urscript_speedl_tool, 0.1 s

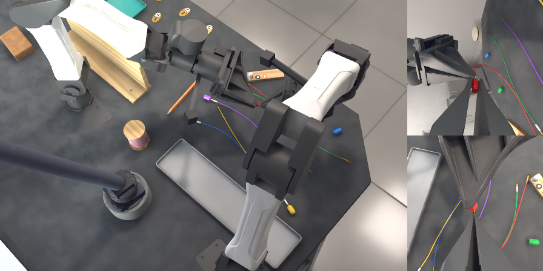R 44 952 552, -56 81 16, 29 1 96, 2. L 13 953 558, 90 34 -27, -28 93 22, 11. Camera 1073, -8 89 45, 100 9 0

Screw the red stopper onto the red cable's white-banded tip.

speedl(in_tool([0.000, 0.000, 0.000, 0.00, 0.00, 0.00]), a=5) # right
rq_move(255) # right
speedl(in_tool([-0.001, 0.006, -0.001, -0.01, -0.02, 2.18]), a=5) # left
rq_move(227) # left
